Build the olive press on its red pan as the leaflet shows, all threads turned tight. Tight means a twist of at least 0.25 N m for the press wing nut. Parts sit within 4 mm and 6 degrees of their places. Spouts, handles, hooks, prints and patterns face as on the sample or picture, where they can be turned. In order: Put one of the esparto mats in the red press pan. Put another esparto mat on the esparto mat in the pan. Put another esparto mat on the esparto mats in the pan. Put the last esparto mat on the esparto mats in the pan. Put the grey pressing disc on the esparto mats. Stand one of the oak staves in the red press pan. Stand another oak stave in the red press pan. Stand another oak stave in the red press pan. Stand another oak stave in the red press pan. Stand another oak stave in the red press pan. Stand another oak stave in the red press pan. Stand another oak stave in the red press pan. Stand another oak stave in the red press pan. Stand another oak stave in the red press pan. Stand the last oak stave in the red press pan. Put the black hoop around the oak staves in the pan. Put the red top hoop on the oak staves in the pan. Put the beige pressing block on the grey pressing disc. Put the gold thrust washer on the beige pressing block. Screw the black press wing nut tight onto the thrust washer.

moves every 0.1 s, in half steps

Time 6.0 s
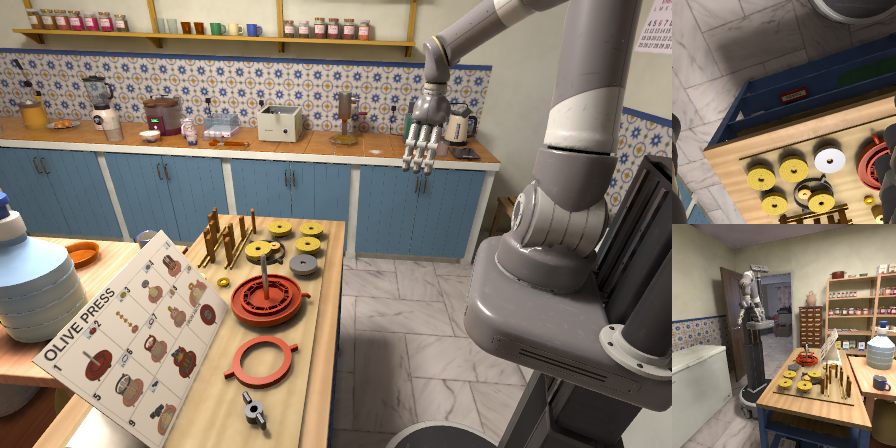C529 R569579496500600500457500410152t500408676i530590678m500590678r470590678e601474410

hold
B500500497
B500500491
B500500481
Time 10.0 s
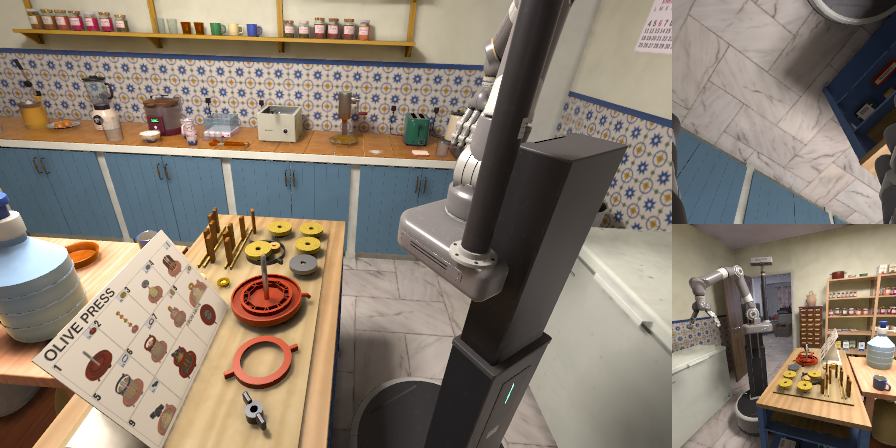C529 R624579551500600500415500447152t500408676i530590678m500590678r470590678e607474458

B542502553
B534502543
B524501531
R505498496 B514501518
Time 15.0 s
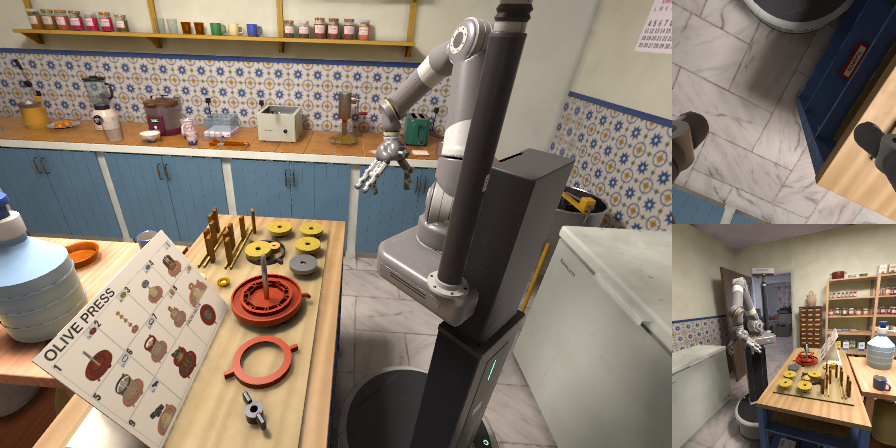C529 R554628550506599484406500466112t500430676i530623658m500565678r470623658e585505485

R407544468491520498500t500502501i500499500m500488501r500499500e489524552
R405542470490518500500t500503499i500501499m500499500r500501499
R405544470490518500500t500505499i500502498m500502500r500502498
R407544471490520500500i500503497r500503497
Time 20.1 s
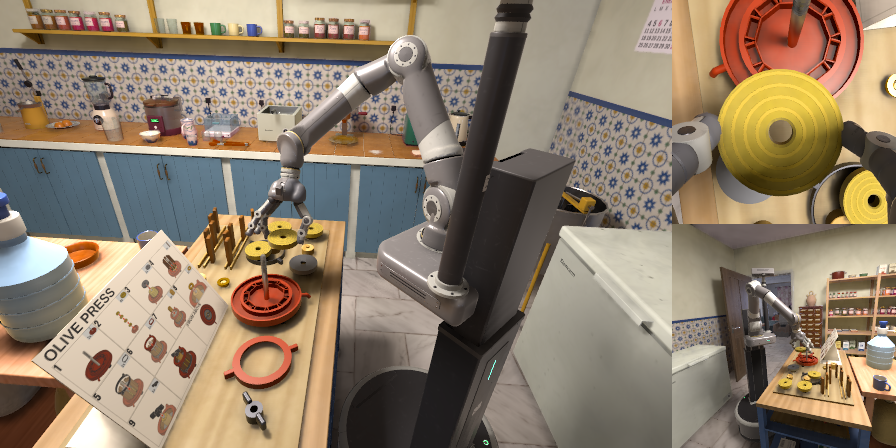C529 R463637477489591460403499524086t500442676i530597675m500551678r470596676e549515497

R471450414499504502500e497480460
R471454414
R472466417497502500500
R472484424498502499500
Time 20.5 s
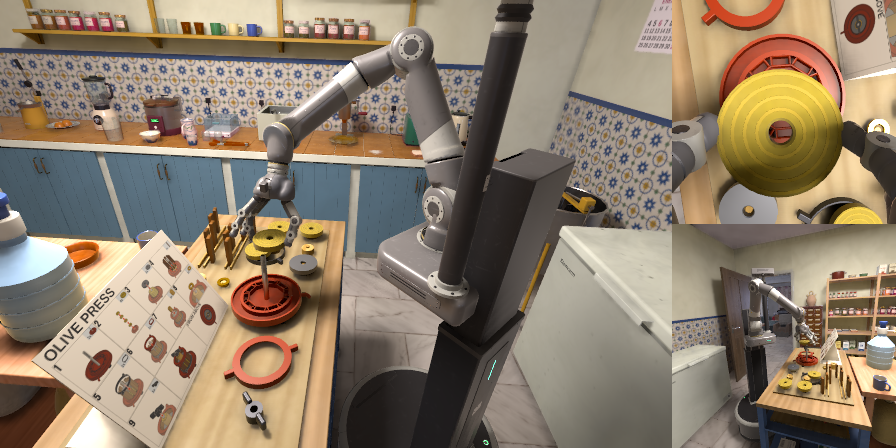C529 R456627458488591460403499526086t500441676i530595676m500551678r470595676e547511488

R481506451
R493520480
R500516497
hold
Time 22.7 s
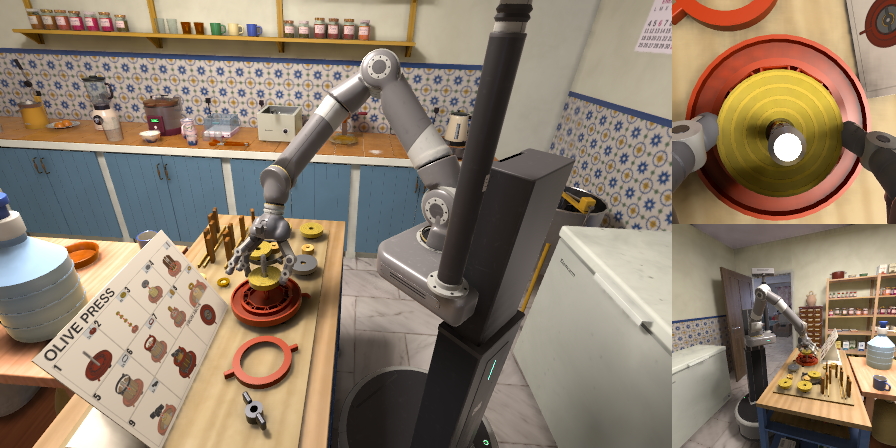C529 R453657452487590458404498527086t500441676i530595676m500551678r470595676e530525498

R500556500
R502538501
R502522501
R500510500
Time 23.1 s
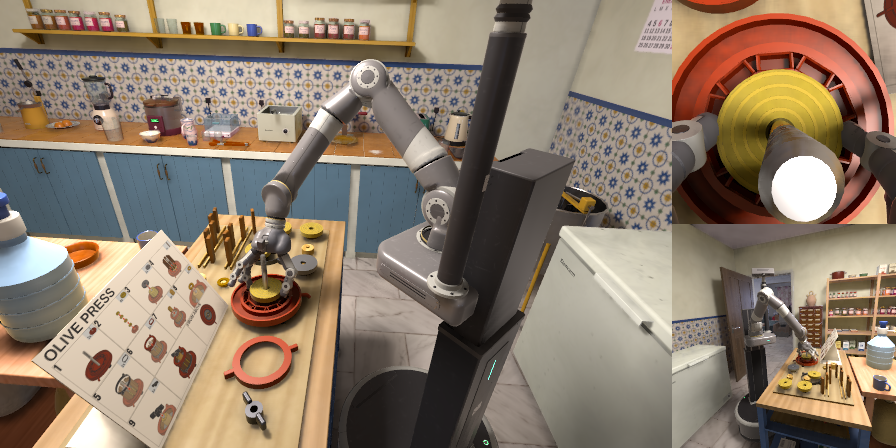C529 R453667452486590458404498527086t500441676i530595676m500551678r470595676e525531500

hold
R500498500
hold
hold
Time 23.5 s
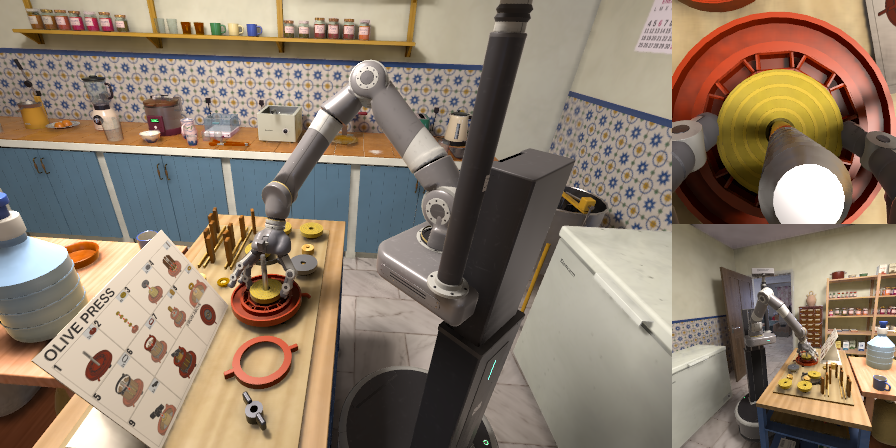C529 R453667452486590458404498527086t500441676i530595676m500551678r470595676e525531500

hold
R500498500t500506500m500492500
Rt500499500m500499500
R500498500t500499500m500501500
R500496500t500498500m500502500
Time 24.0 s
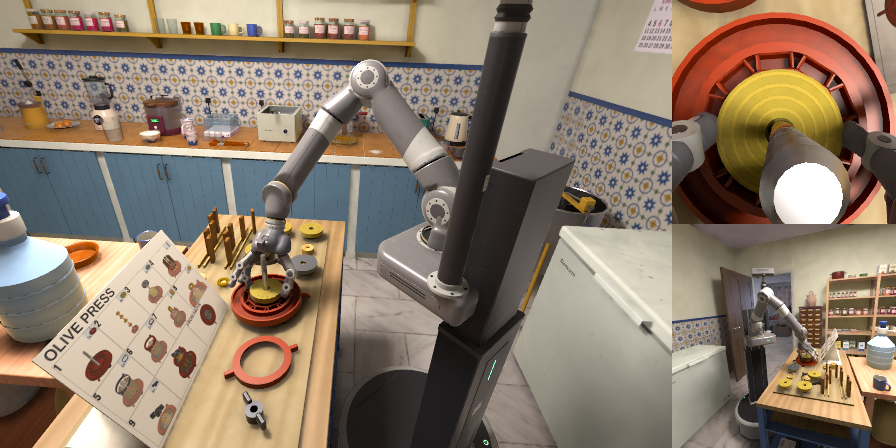C529 R453667452486590458404498527089t500440676i530595676m500553678r470595676e525531500

R502482501
R503470510
R510470540t500496500i500511494m500506500r500511494
R521478573500502500500t500493500i500520489m500511500r500519489
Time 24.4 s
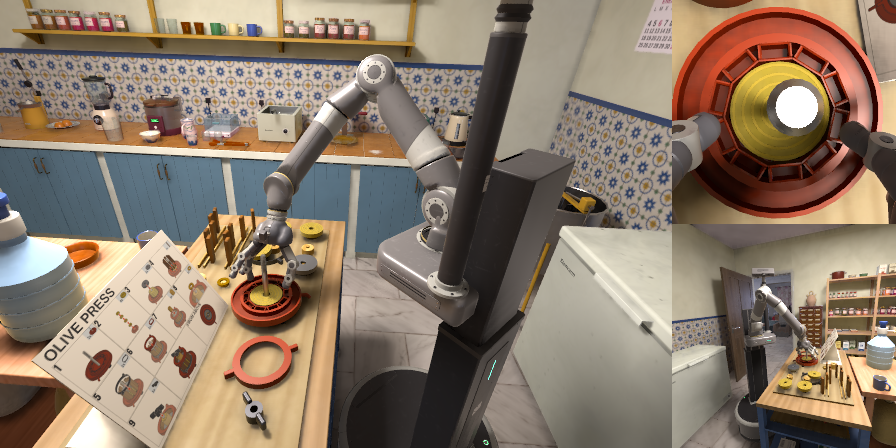C529 R455661458486590459404497527095t500438676i530600674m500556678r470599674e530527500

R527488592t500494500i500520488r500520488
R528496600498502499500t500497500i500515490r500518488
R527502602500502497500t500501500i500512491r500513491
R528504600501502498500t500501500r500509493
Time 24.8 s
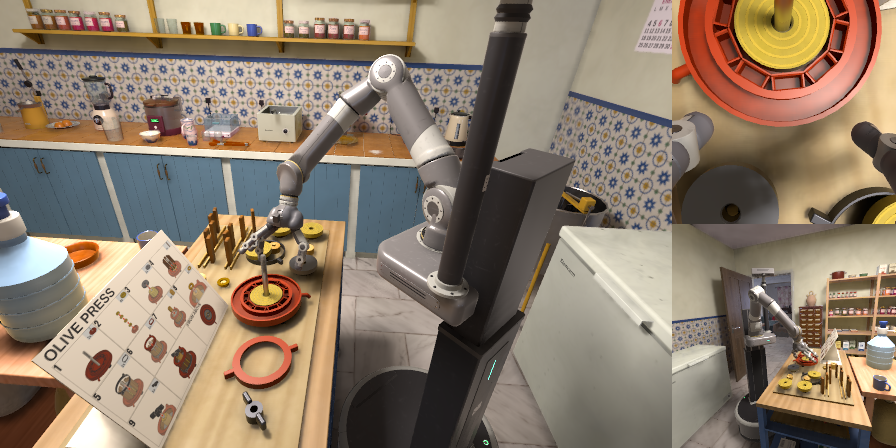C529 R461660480486590458404498529107t500434676i530620661m500564678r470622660e539528508

R528504600501504498500i500506495
R528504600
R527504602r500501499
R528502600501502498500i500501499
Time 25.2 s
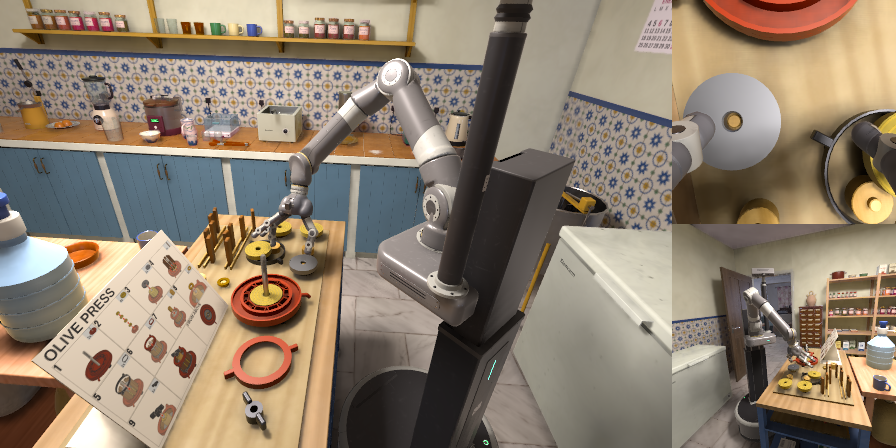C529 R467661503485590459405498531106t500434676i530624657m500564678r470624657e547530515

R528502600501504498500
R528504600e529524531
R527504602502502501500
R527504602
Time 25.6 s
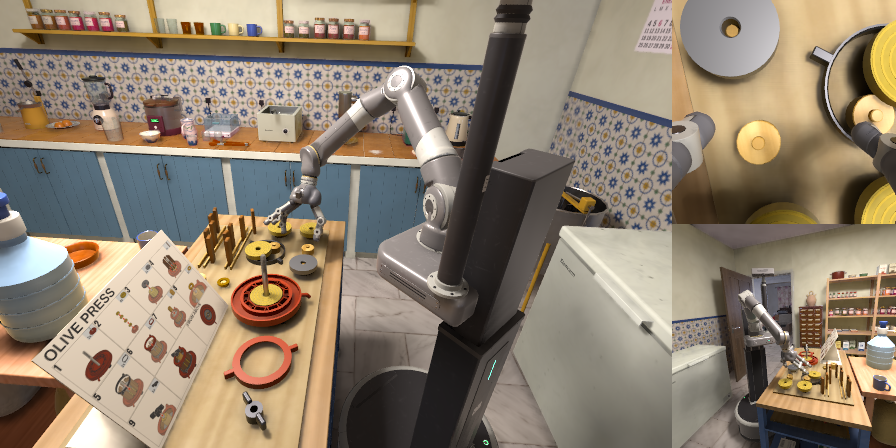C529 R473662526484590460406498533106t500434676i530624657m500564678r470624657e553535522

R528504600501502498500t500499500
R527506597501504498500
R525508593501504498500
R524508585
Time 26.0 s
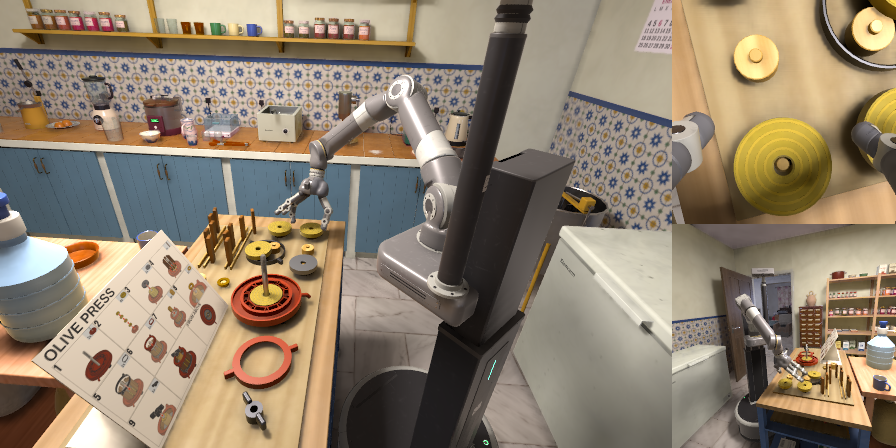C529 R480663547484590460406499535106t500434676i530624657m500564678r470624657e556542528

R516512562
R508514536
R504508515
hold
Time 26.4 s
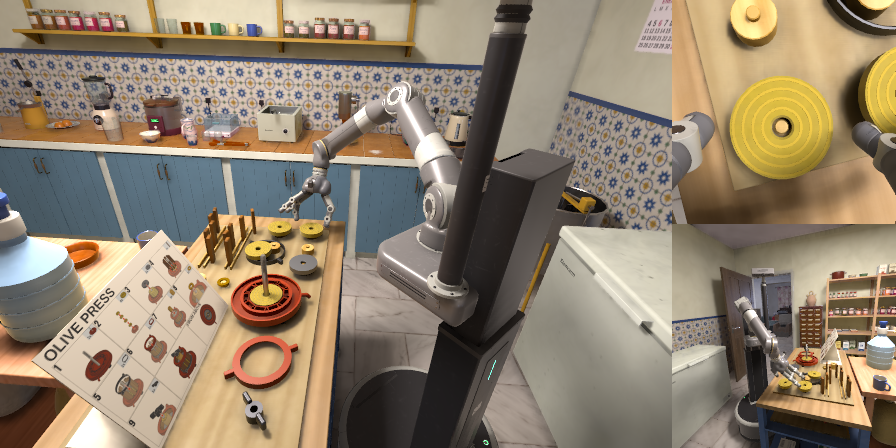C529 R481665554484590460406499535106t500434676i530624657m500564678r470624657e556547531

hold
hold
R500500500
R500506500
R500514500
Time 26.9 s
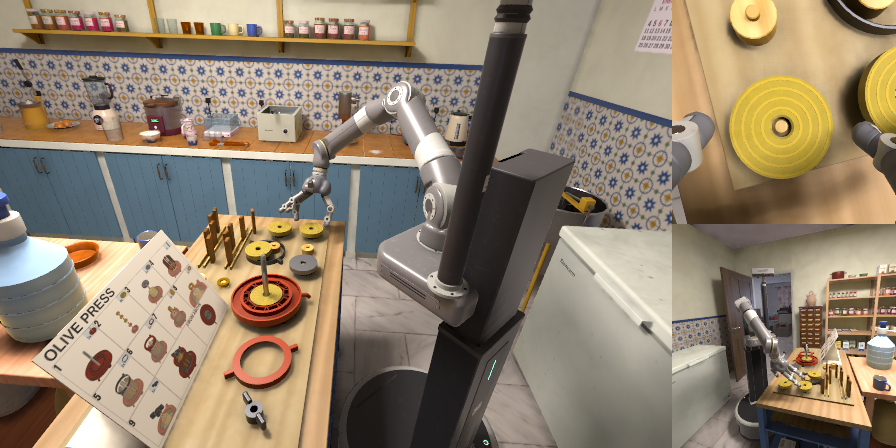C529 R481666554484591461406499535106t500434676i530624657m500564678r470624657e556547531

R500524500
R500530500
R501530498t500505500m500495500
R500526500
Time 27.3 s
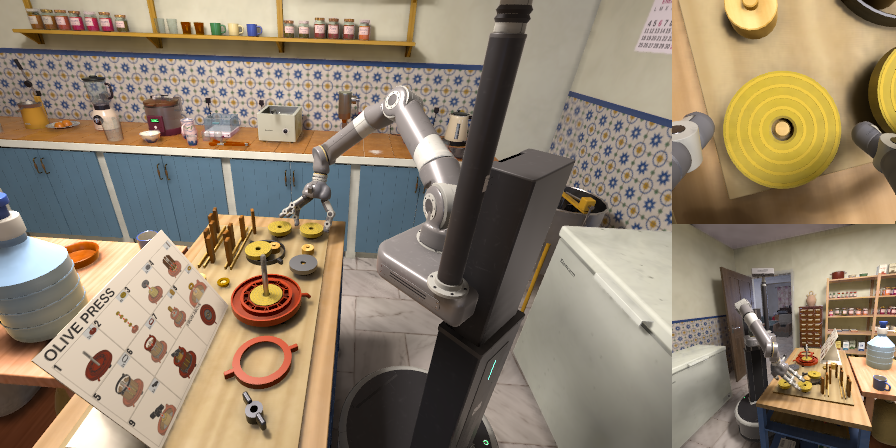C529 R481672554484590460406499535105t500434676i530624657m500563678r470624657e555551533

R500516500m500495500
Rm500495500
Rm500495500
R500500500t500502500m500495500
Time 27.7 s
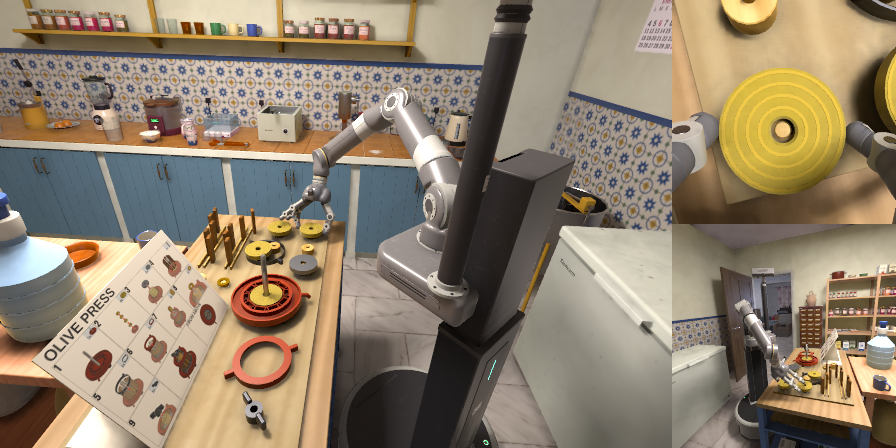C529 R481674554484591461406499535095t500438676i530624657m500557678r470624657e555552533

Rt500503500m500495500
Rt500504500m500495500
Rt500504500m500495500
Rt500504500m500495500
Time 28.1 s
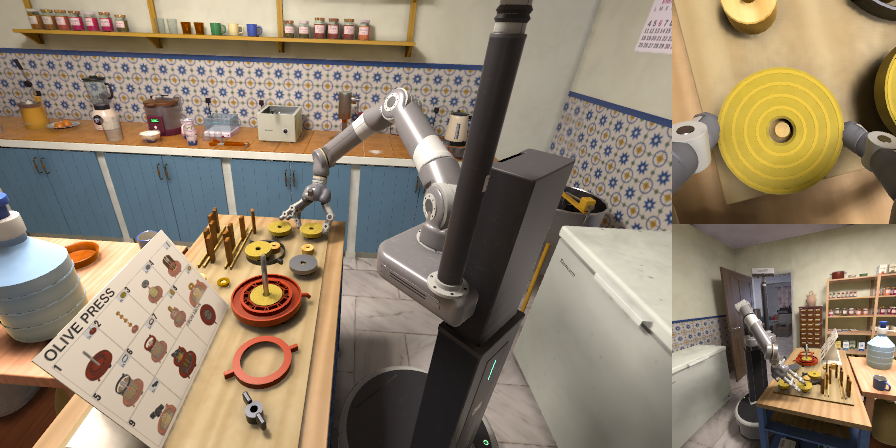C529 R481674554484591461406499535087t500441676i530624657m500552678r470624657e555552533

Rt500499500m500499500
Rt500503500i500498502m500493500r500498502
Rt500507500i500494505m500487499r500493506
Rt500510499i500493506m500484498
Ri500492506m500486498r500492506
R500492500t500512499i500492506m500484498r500492506
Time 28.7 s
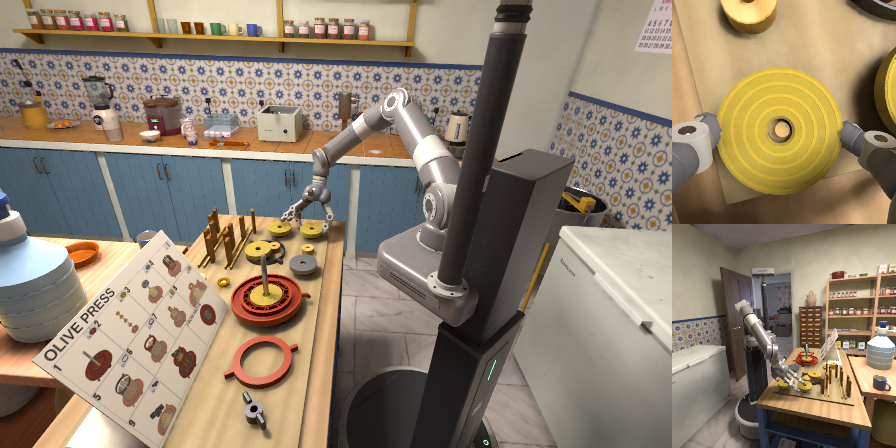C529 R481674554484591461406499535084t500442676i530618662m500549678r470618663e555552533

R501476498i500492506r500492506
R496460482i500492505r500492505
R487448453t500511500i500492505r500492505
R481446429i500492505r500492505
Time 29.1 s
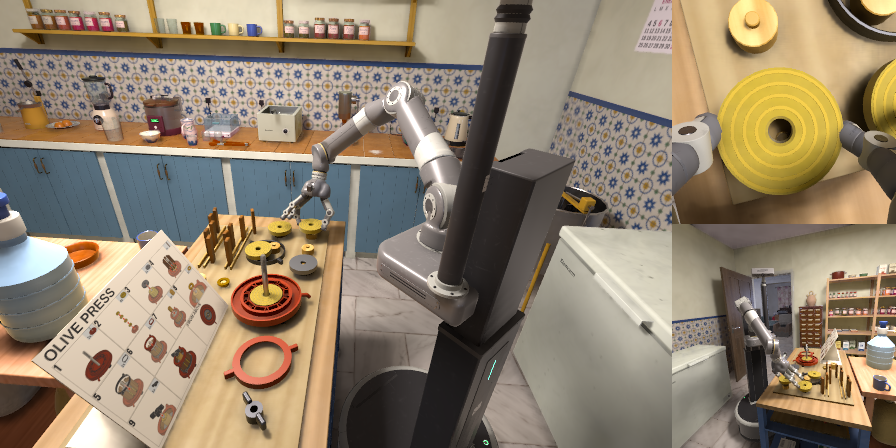C529 R480666550484591461406499535084t500442676i530608669m500549678r470608670e556545530

R476450415500498500500i500492505r500492505
R477454411i500492505r500492504
R475456407498496499500i500492504r500495502
R475458407e497458463
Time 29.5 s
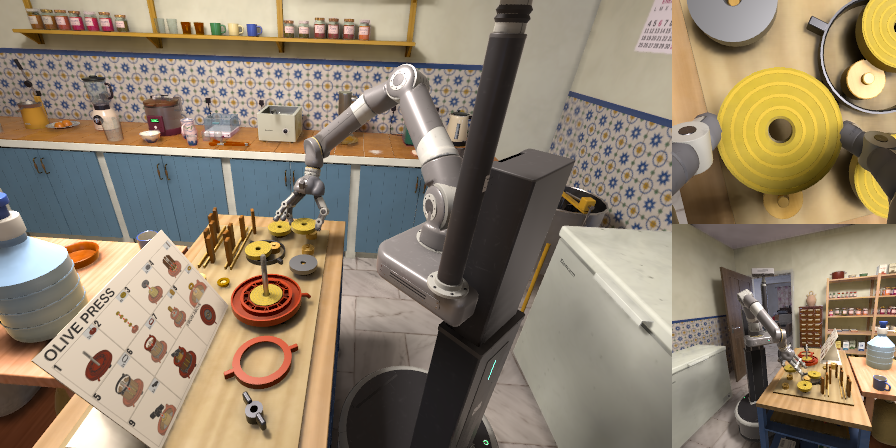C529 R475656530485591461406499533084t500442676i530599675m500549678r470598675e555533520

R475458407r500496501
R476458408499498502500i500498501
R475458407499496502500
R475458407
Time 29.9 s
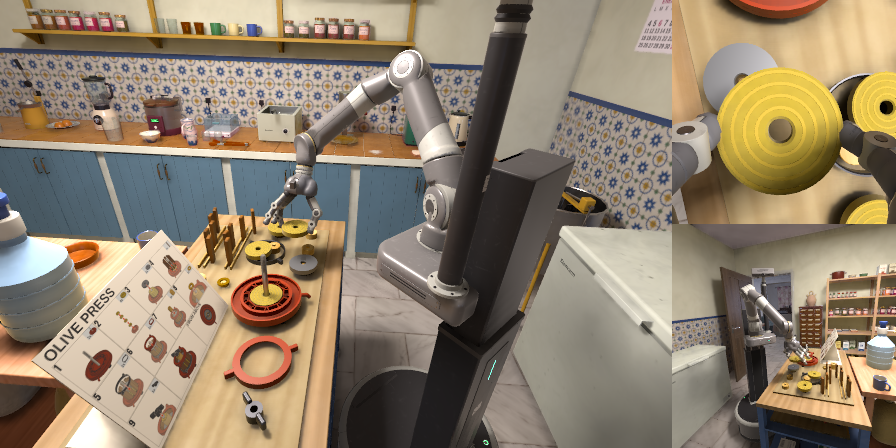C529 R469646509485591461405498532083t500442676i530595676m500549678r470594676e554524511

R475458407498498499500
R476458408498498499500
R475458407
R475458407500496500500
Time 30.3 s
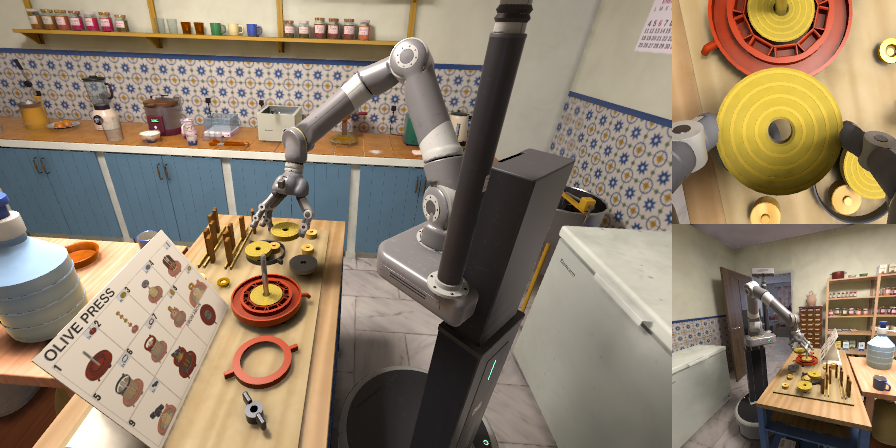C529 R463637488486591460405499531084t500442676i530595676m500549678r470594676e551516500

R475458407
R475460407
R475462407497498500500
R476472408497496500500
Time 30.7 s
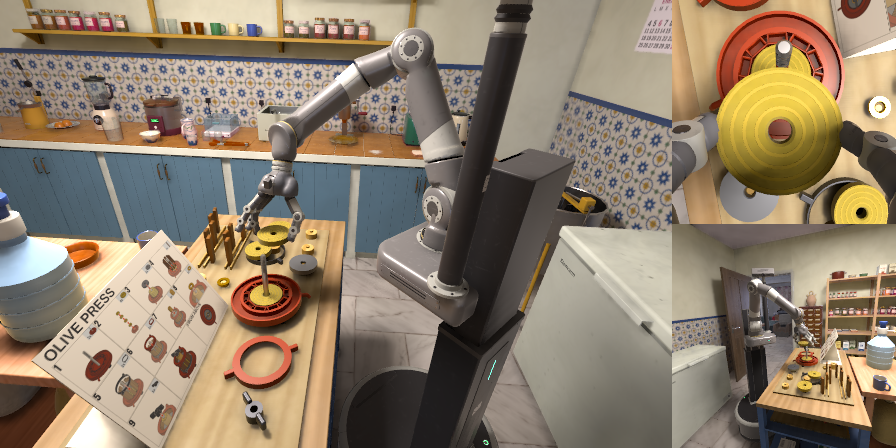C529 R458628467487591460404499528084t500442676i530595676m500549678r470594676e549511490

R475486412
R482502434
R492518464
R498522489
